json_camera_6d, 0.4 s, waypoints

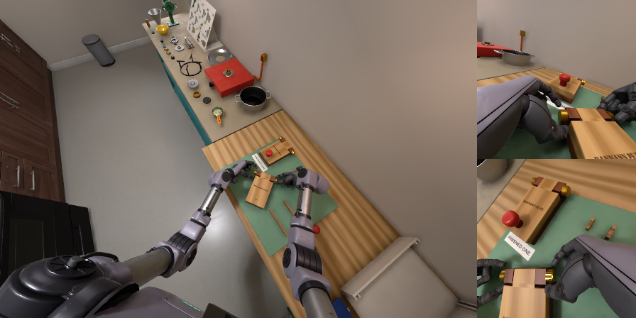R 209 114 853, -83 28 49, 42 -29 86, 22, tips 15 21 124, 23 72 126, 5 44 73, -11 40 65, -27 38 59. L 83 69 874, 78 35 52, -24 93 -27, 23, tips 15 -20 125, 23 -72 125, 5 -44 73, -11 -40 65, -27 -38 59. Base. Camera 1720, 0 -43 -90
{"right": {"position": [0.209, 0.114, 0.853], "rotation": [-0.381, -0.917, -0.121, 0.416, -0.287, 0.863], "gripper": 0.022, "thumb": [0.015, 0.021, 0.124], "index": [0.023, 0.072, 0.126], "middle": [0.005, 0.044, 0.073], "ring": [-0.011, 0.040, 0.065], "little": [-0.027, 0.038, 0.059]}, "left": {"position": [0.083, 0.069, 0.874], "rotation": [0.583, -0.085, -0.808, -0.242, 0.931, -0.273], "gripper": 0.023, "thumb": [0.015, -0.020, 0.125], "index": [0.023, -0.072, 0.125], "middle": [0.005, -0.044, 0.073], "ring": [-0.011, -0.040, 0.065], "little": [-0.027, -0.038, 0.059]}, "base": [0.000, 0.000, 0.000]}

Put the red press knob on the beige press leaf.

{"right": {"position": [0.250, 0.119, 0.834], "rotation": [-0.464, -0.875, -0.138, 0.415, -0.352, 0.839], "gripper": 0.028, "thumb": [0.015, 0.015, 0.124], "index": [0.023, 0.077, 0.126], "middle": [0.005, 0.044, 0.074], "ring": [-0.012, 0.040, 0.065], "little": [-0.027, 0.038, 0.059]}, "left": {"position": [0.052, 0.052, 0.849], "rotation": [0.612, -0.008, -0.791, -0.286, 0.930, -0.231], "gripper": 0.024, "thumb": [0.015, -0.019, 0.124], "index": [0.023, -0.073, 0.125], "middle": [0.005, -0.043, 0.074], "ring": [-0.011, -0.040, 0.066], "little": [-0.027, -0.038, 0.059]}, "base": [0.000, 0.000, 0.000]}
